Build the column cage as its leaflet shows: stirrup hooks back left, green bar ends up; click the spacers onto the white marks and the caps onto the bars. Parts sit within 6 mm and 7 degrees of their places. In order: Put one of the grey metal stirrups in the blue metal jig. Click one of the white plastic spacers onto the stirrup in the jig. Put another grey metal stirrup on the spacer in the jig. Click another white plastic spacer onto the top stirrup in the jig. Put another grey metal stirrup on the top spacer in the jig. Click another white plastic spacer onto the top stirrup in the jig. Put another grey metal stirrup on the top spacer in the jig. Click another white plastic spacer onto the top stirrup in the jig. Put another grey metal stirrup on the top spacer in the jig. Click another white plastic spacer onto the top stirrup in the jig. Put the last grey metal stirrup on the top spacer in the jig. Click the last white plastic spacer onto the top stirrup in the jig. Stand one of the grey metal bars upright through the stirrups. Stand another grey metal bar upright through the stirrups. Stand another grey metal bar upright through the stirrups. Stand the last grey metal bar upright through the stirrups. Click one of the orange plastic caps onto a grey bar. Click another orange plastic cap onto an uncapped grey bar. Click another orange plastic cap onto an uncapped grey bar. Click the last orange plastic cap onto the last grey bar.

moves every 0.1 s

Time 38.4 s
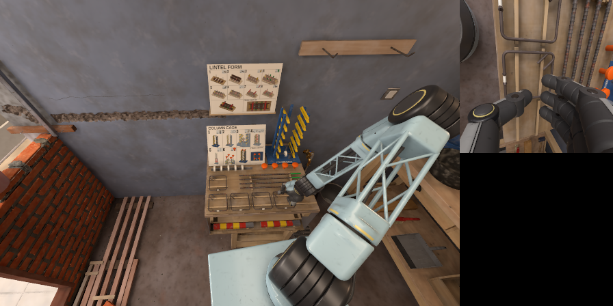C547 R587742385499594534495466594013t500481676i530517678m500517678r470517678e626569346

R494524460
R497524471500500501500
R499516485e515521495
hold
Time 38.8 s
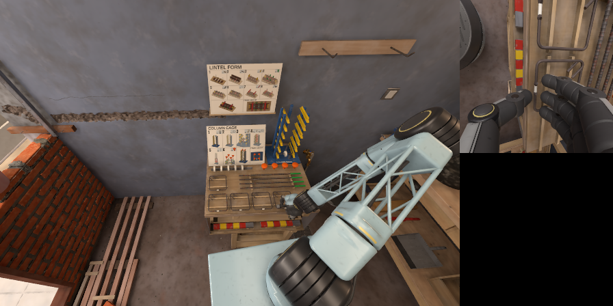C547 R584750372498594535495465594013t500481676i530517678m500517678r470517678e636581343

hold
R500499500
R500501501
R500508503
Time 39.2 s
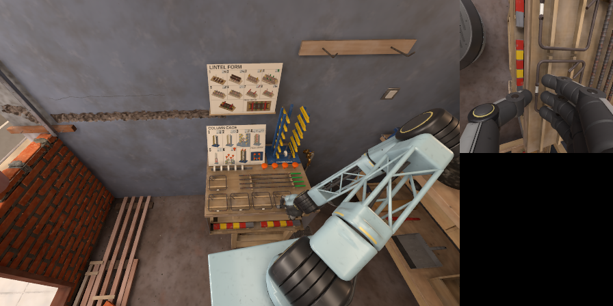C547 R585750372498594535495465594013t500481676i530517678m500517678r470517678e636582343

R500516507
R500519508499500500500
R500517506
R500510503
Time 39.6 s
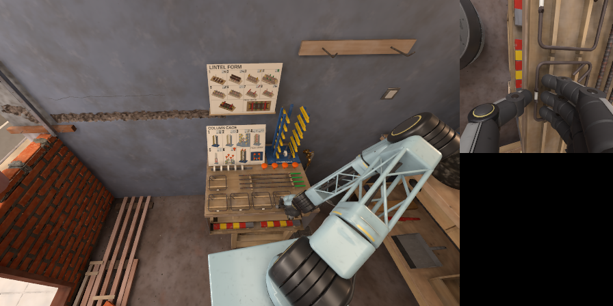C547 R585757375498594534495466594013t500481676i530517678m500517678r470517678e635588347

hold
hold
Rt500501500i500499500m500498500r500499500
Rt500505500i500496500m500495500r500496500
hold
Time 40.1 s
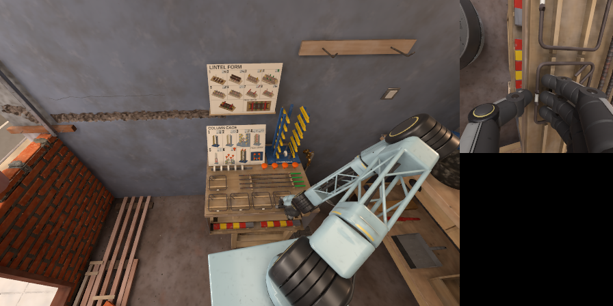C547 R585758375498594534495466594010t500482676i530516678m500515678r470516678e636589347

Rt500505500i500496500m500495500r500496500
Rt500505500i500496500m500495500r500496500
Rt500501500i500496501m500499500r500496501
Rt500502499i500501500m500498499r500501500
Rt500513494i500495497m500492496r500495497
Rt500525487i500488494m500486494r500488494
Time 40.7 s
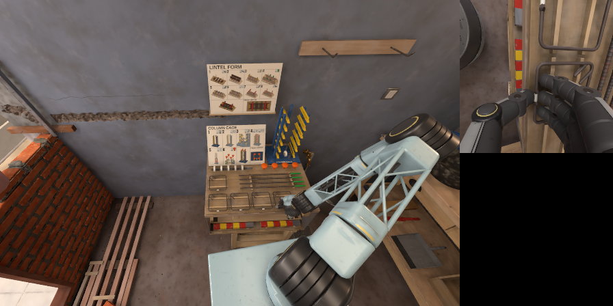C547 R585758375498594534495466594003t500485676i530512678m500511678r470512678e635589347

Rt500533481i500483492m500482491r500483492
Rt500531483m500482492
Rt500530483m500482492
hold
hold
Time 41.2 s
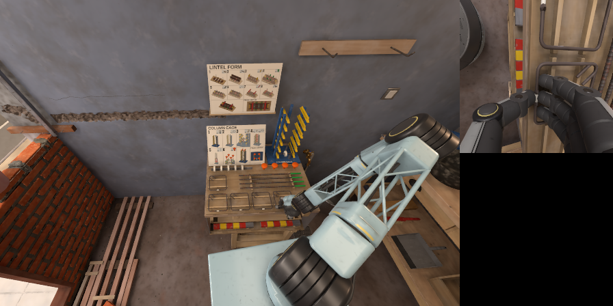C547 R585758375498594534495466594000t500488675i530511677m500511678r470511677e635589347

R500485501
R501470504e493469491
R505461512e487456490
R509462520e481454492
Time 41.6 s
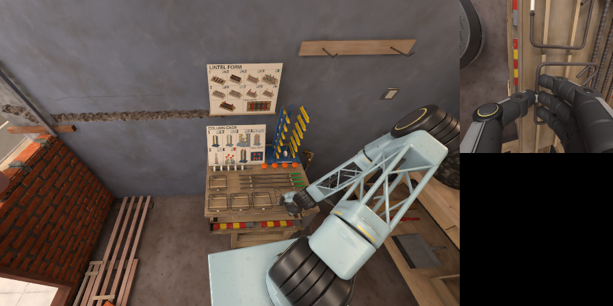C547 R586749377499594534495466594000t500488675i530511677m500511678r470511677e633578345

R514468533e477459496
R518475541e477468500
R520480545
R520481546501500500500
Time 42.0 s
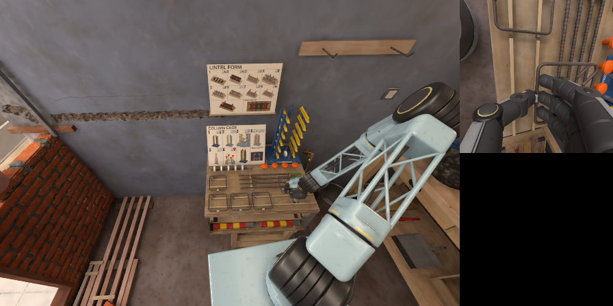C547 R592738392498594534496466594000t500488675i530511677m500511678r470511677e623563345

R520482546
R521482545501500499500
R519483547
R517485548
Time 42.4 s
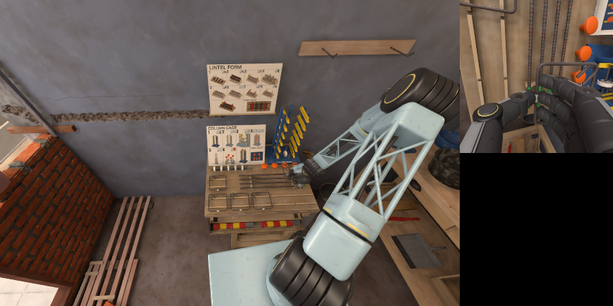C547 R601731412499594534495466594000t500488675i530511677m500511678r470511677e612557349

R512489549
R508493549
R503497543
R500500533
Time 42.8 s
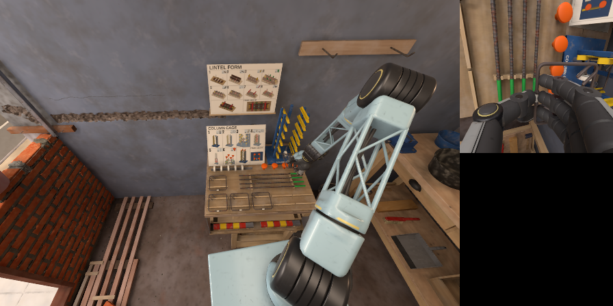C547 R604728431499594534495466594000t500488675i530511677m500511678r470511677e601558358

R499500518
hold
hold
hold
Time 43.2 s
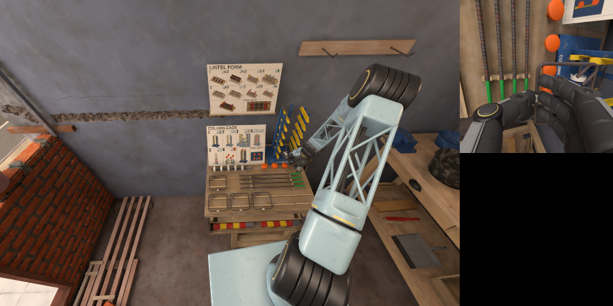C547 R604728436499594534495466594000t500488675i530511677m500511678r470511677e598559361

R499501516499500500500
R499502533497500501500
R497503548495500501500e452519535
R497502553495500500500e451524535
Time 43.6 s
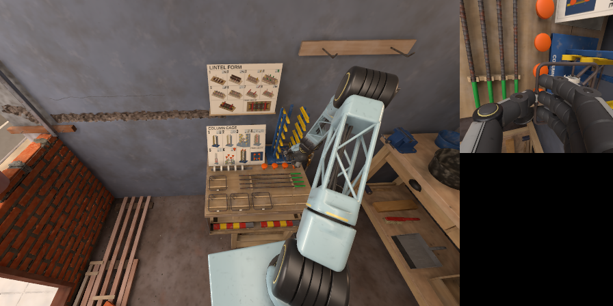C547 R604729444498595532495468595000t500488675i530511677m500511678r470511677e588564369

R496501553e462527529
R498501548e476525521
R499501542502500500500e485523516
R497500536e490520513
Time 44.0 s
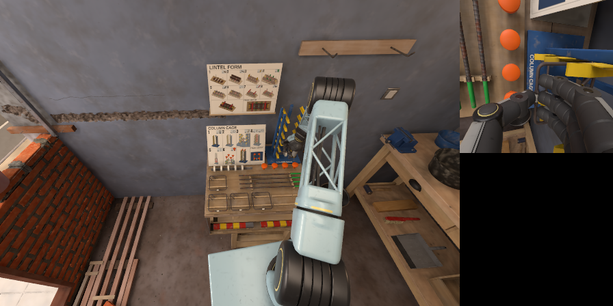C547 R603729467498596528495472596000t500488675i530511677m500511678r470511677e575575379

R497501528e492516509
R499502521t500522488i500488494m500486494r500488494e496514507
R499502512t500508496i500496498m500495498r500496498
Rt500499500i500501500m500501500r500501500
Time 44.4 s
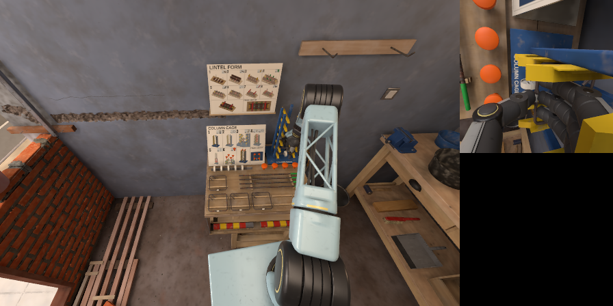C547 R602730477498596529495471596000t500487675i530511677m500511678r470511677e573581382

hold
R500500499m500501500r500501500
Rt500500499i500500499r500501500
R501500500t500498500i500502500m500503500r500503500
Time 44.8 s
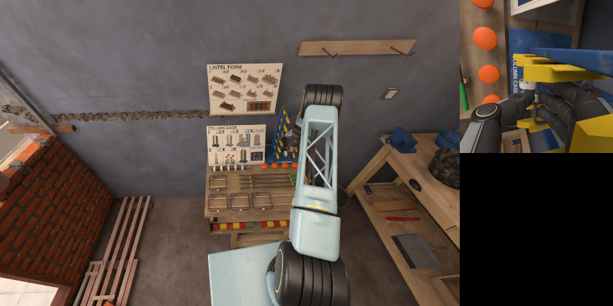C547 R602730477498596529495470595004t500485675i530513678m500513678r470513678e573581383

Rt500497500i500503500r500503500
Rt500497500i500503500
R500499498t500498500i500501500m500502500r500501500
R500490493503500500500t500495500i500504500m500505499r500504500
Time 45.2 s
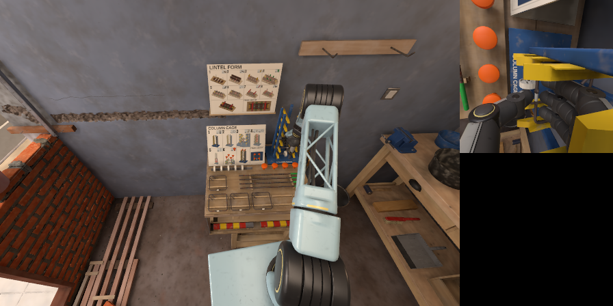C547 R603730477498596530495470595010t500483675i530516677m500515678r470516678e573580382

R500482485505500500500t500492501i500508501m500508500r500508501
R502482472503500500500t500489500i500511500m500511500r500511500
R502490459499500500500t500488500i500512500m500512500r500512500
R501496451496500500500t500487500i500512500m500512500r500512500
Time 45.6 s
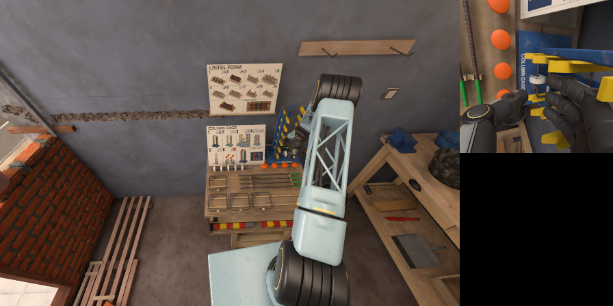C547 R603725469498594533495467594027t500474676i530524678m500524678r470524678e578569376

R498497448496500499500t500489500i500510500m500510500r500510500
R488500455496500499500
R476504467496500500500i500503500
R460510483496500500500
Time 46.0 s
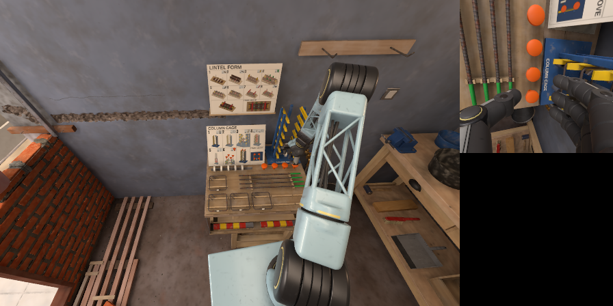C547 R598724448499596529495471596050t500462676i530535678m500536678r470535678e579560370

R450513493496500499500
R443515498496500499500
R442514500
R444514499498500500500
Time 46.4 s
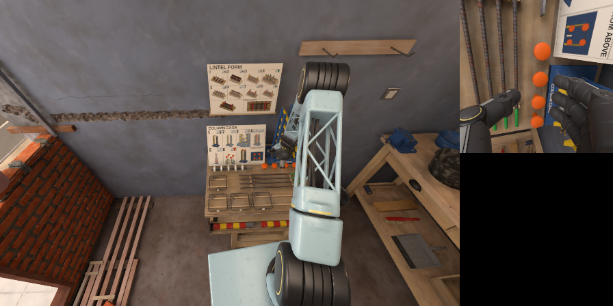C547 R577730446500597525495475597051t500462676i530536678m500536678r470536678e562561375

R444514499498500500500
R443514499
R442514499
R443514498500499500500
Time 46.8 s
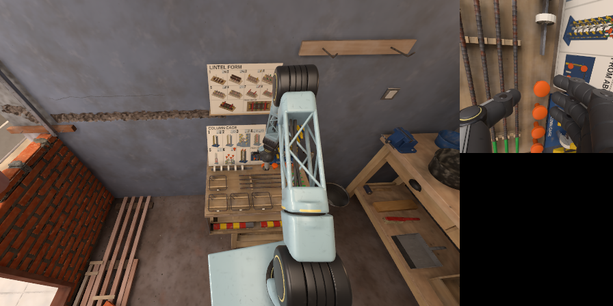C547 R557735445500597523495477597051t500462676i530536678m500536678r470536678e544565378

R444514499
R445516502e453514503
R447518505
R455518510
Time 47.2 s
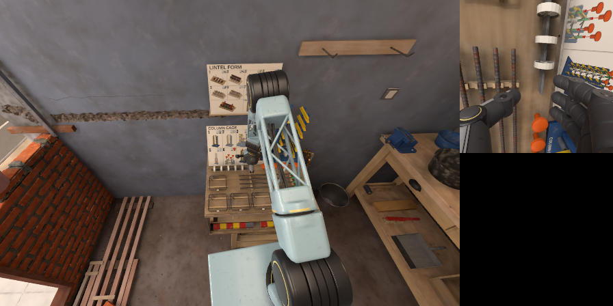C547 R531742446500597523494477597051t500462676i530536678m500536678r470536678e525571380

R469516511
R484509509
hold
R499499500
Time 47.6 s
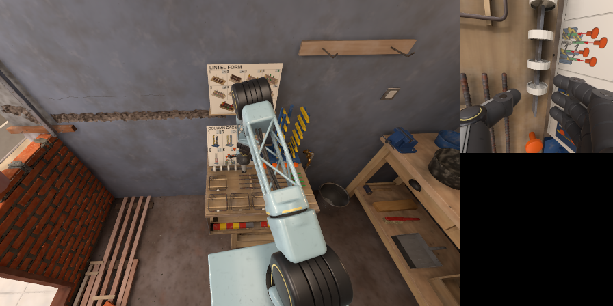C547 R522747450500597523494477597051t500462676i530536678m500536678r470536678e516577381

hold
R500502500
R501511503
R502520506500501501500
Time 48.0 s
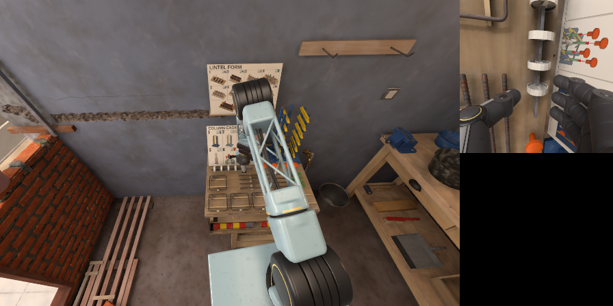C547 R522748450500597523494477597051t500462676i530536678m500536678r470536678e517578382

R502523506
R501519506
R500511503
R499504501
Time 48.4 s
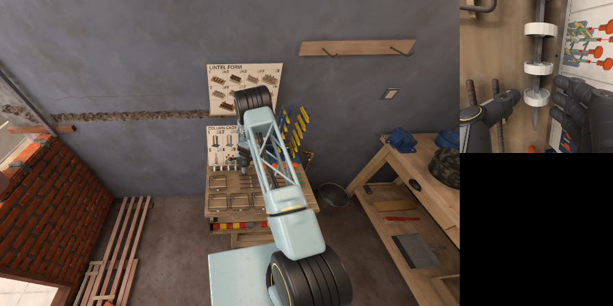C547 R522756452499597523495477597051t500462676i530536678m500536678r470536678e518585385

hold
Rt500501500i500499500m500498500r500499500
Rt500505500i500495500m500495500r500495500
Rt500508500i500492500m500492500r500492500
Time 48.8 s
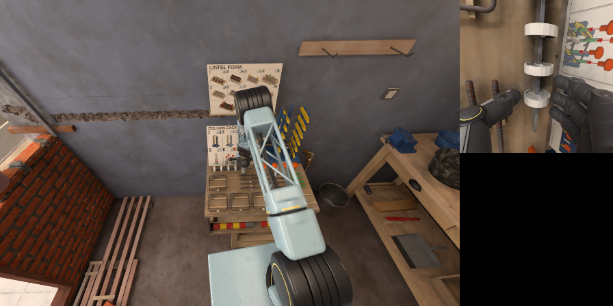C547 R522756452499597523495477597048t500463676i530534678m500534678r470535678e518585385

R501500500t500510500i500495500m500495500r500490500
Rt500505500i500496500m500499500r500496500
Rt500499500i500496500r500496500
Rt500502499i500499500m500496499r500501500
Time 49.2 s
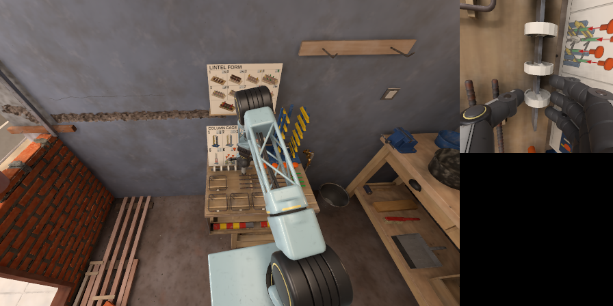C547 R522756452499597523495477597041t500468676i530528678m500533678r470527678e519585385

Rt500505498i500498499m500494498r500499499
Rt500509497i500498499m500493498r500498499
Rt500508498m500494499
Rm500493499
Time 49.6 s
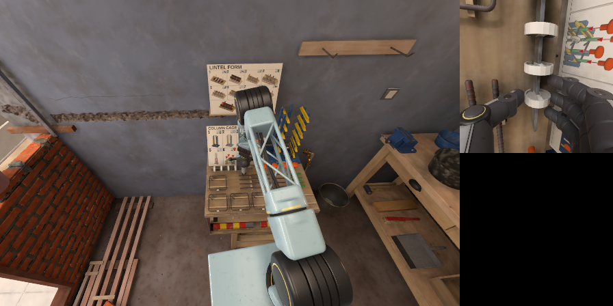C547 R522756452499597523495477597039t500470675i530526677m500532678r470525677e519585385

hold
Ri500499500m500491498r500499500
R500498500
R500489500
R500477500
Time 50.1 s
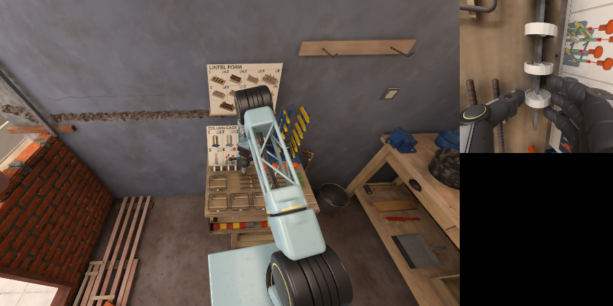C547 R522756452499597523495477597039t500470675i530525677m500532678r470524677e519584384

R501467500
R505464499
R518468496
R532473494500500500500
